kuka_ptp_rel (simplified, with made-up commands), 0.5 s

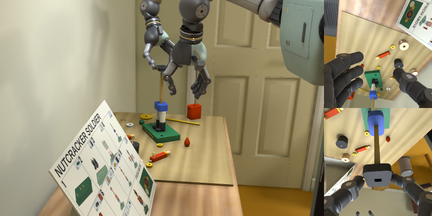R joints 117 46 -117 89 -66 48 -60, 549 -203 288, -17 52 -84, -94 -33 -1, 39, tips 0 -30 145, 23 90 139, 0 26 147, -23 91 138. L joints 130 43 -121 110 -64 30 -17, 516 179 302, 3 -24 -97, 100 9 1, 45, tips 0 33 145, 23 -30 146, 0 -30 146, -23 -30 146. Torso joints 778. Base. Camera 668 1179 590, -8 -94 -32, -100 8 2

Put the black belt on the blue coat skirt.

R: PTP_REL {A1 -3.64, A2 0.43, A3 0.01, A4 0.36, A5 2.63, A6 -2.63, A7 -0.04}
R: GRIP(23.5)
L: GRIP(45.0)
